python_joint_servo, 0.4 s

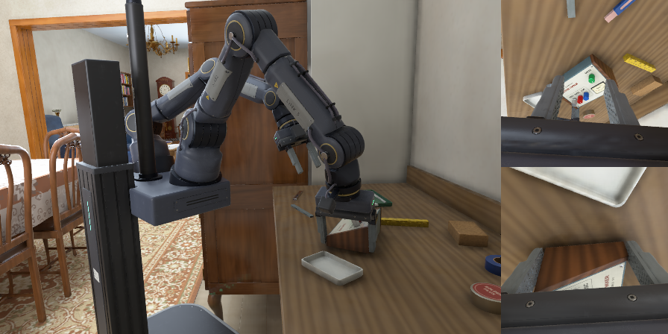R joints 104 31 19 90 7 45 -113, 127 -656 24, 26 8 -96, -30 96 0, 94. L joints -57 76 28 60 -31 40 -35, 250 -455 150, -5 -53 -85, 87 -44 23, 46. Torso joints 515. Camera -482 -1025 324, 66 73 -18, 74 -67 -4
right.servo_j([1.809, 0.542, 0.339, 1.566, 0.126, 0.778, -1.968])
right.gripper.move(0.094)
left.servo_j([-0.991, 1.318, 0.489, 1.043, -0.540, 0.692, -0.613])
left.gripper.move(0.046)
torso.move(0.515)

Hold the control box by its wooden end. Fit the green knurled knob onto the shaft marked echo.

right.servo_j([1.761, 0.677, 0.328, 1.254, 0.059, 0.975, -2.017])
right.gripper.move(0.080)
left.servo_j([-0.990, 1.318, 0.489, 1.042, -0.540, 0.694, -0.614])
